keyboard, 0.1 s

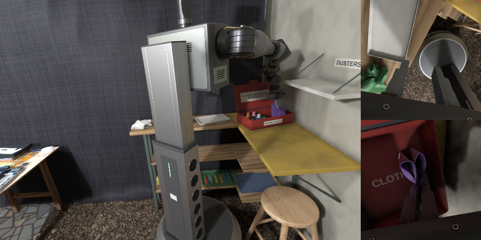R 670 441 1282, 30 95 7, 93 -31 21, 5. L 226 297 1268, 0 100 -1, 25 -1 -97, 37. Base. Camera 548, -3 36 93, 100 8 0

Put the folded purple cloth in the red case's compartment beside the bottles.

R> a5 f3 s1 z2
